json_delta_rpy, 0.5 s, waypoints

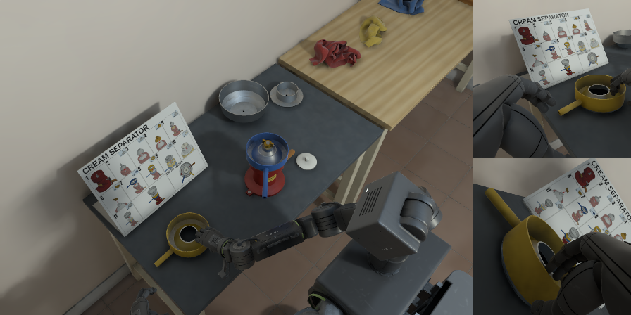R 527 114 825, 38 -9 -92, 90 24 35, 34, tips 12 16 104, 18 63 105, 4 62 106, -10 63 102, -23 65 92. L 442 360 941, 3 -61 -80, -97 17 -17, 64, tips 13 -1 104, 19 -78 105, 5 -78 105, -8 -34 56, -18 -32 50. Base. Camera 25 467 2117, 43 -43 -80, -71 -71 0

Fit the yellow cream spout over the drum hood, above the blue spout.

{"right": {"position": {"x": -0.1, "y": -0.3, "z": -19.9}, "rotation": {"roll": 0.2, "pitch": 0.0, "yaw": 0.5}, "thumb": {"thumb_x": 0.1, "thumb_y": 0.1, "thumb_z": 0.0}, "index": {"index_x": -0.1, "index_y": -0.8, "index_z": 0.5}, "middle": {"middle_x": 0.0, "middle_y": -0.8, "middle_z": -0.2}, "little": {"little_x": 0.0, "little_y": -0.1, "little_z": 0.0}}, "left": {"position": {"x": 0.1, "y": 0.0, "z": 0.0}, "rotation": {"roll": 0.0, "pitch": 0.0, "yaw": -0.5}, "thumb": {"thumb_x": -0.7, "thumb_y": 0.2, "thumb_z": 0.0}, "index": {"index_x": 0.0, "index_y": 0.2, "index_z": 0.0}, "middle": {"middle_x": 0.0, "middle_y": -0.3, "middle_z": 0.0}, "ring": {"ring_x": 0.0, "ring_y": -0.1, "ring_z": -0.5}, "little": {"little_x": 0.2, "little_y": 0.0, "little_z": 0.1}}, "base": {"forward": 0.1, "left": 0.0, "turn_left": 0.0}}
